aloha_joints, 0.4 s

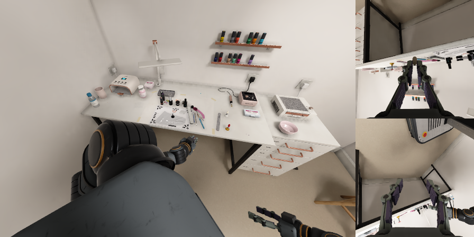R joints 7 5 85 45 -103 -64, 415 -100 730, -19 64 -75, -89 21 41, 60. L joints -42 18 129 -31 -45 51, 390 334 801, 75 35 -56, -37 92 9, 10. Torso joints 688. Camera 95 66 1420, 37 56 -75, 83 -55 0
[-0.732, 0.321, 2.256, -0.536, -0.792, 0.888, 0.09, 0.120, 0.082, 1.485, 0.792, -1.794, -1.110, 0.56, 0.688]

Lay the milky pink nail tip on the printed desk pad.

[-0.684, 0.358, 2.115, -0.935, -0.897, 1.393, 0.07, 0.120, 0.081, 1.485, 0.791, -1.794, -1.110, 0.56, 0.688]
